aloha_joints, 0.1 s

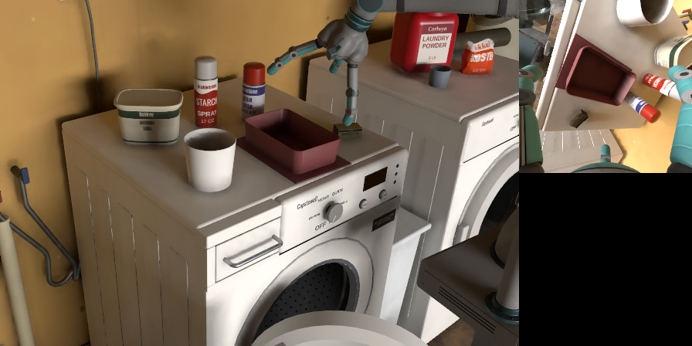R joints -39 -12 11 95 -6 61 37, 500 264 1200, 38 19 -91, 92 1 39, 184, tips 0 -120 170, 104 60 170, -104 60 170. Camera -539 1138 1711, 72 -50 -49, -55 -83 4
[-0.673, -0.201, 0.185, 1.664, -0.099, 1.069, 0.651, 1.00, 0.000, -0.120, 0.170, 0.104, 0.060, 0.170, -0.104, 0.060, 0.170]

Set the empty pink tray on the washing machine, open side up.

done
